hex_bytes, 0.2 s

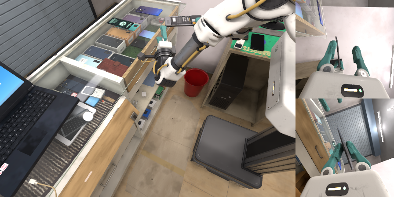R 189 351 601, -97 -22 6, 22 -98 -1, 6. L 29 337 514, -3 -21 98, 26 -95 -19, 40. Camera 1368, -6 84 54, 100 7 0

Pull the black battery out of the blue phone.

81F82A8097E881A801FFF70081490D7CC7417D471C
